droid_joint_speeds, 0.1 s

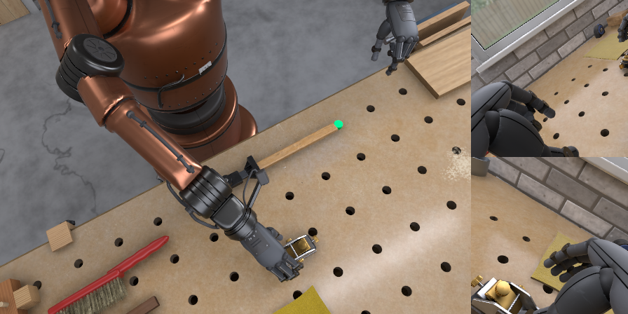R joints 5 80 24 41 -39 17 20, 762 -24 77, 16 41 -90, 98 0 17, 56, tips 12 5 105, 18 74 106, 3 74 105, -10 74 102. L joints 34 28 4 99 -112 -33 83, 545 328 184, 21 -38 -90, -95 14 -27, 26, tips 12 -13 104, 13 -66 105, 5 -37 62, -8 -34 56. Torso joints 199. Camera 868 -122 826, -41 13 -90, 47 88 -9

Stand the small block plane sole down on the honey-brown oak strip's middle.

[0.07, 0.18, 0.04, -0.08, 0.00, -0.09, -0.12, 0.30, 0.000, 0.000, 0.000, 0.000, 0.000, 0.000, 0.000, 0.000, 0.000, 0.000, 0.000, 0.000, 0.01, -0.01, 0.00, 0.01, 0.00, 0.00, -0.01, 0.68, 0.000, 0.000, 0.000, 0.000, 0.000, 0.000, 0.000, 0.000, 0.000, 0.000, 0.000, 0.000, 0.000]
